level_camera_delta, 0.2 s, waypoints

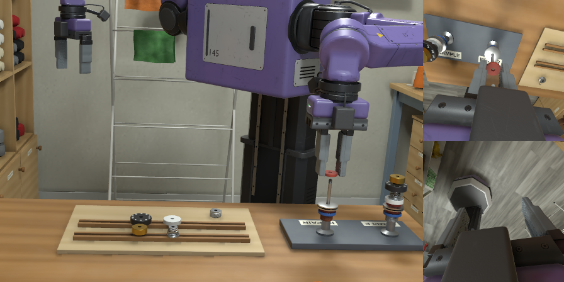R -349 201 1490, 0 100 0, -74 0 68, 94. L 223 283 957, 0 100 0, -100 0 -8, 25. Base. Camera 420, 1 25 97, 100 -5 0

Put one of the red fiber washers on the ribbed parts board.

R500500500 L463489493500500500475 B500500500
